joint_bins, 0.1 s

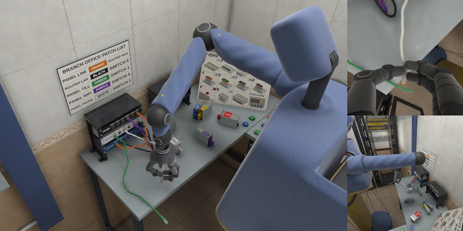R joints 91 8 -112 119 -70 -10 -19, 508 96 78, 0 1 -100, -79 -61 0, 0, tips 0 -12 158, 15 8 159, -15 13 160. Torso joints 885. Base. Camera -125 637 1205, 54 -51 -67, -69 -73 1

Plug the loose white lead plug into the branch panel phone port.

135 129 127 129 132 134 149 0 128 128 128 128 128 128 128 128 128 128 128 128 128
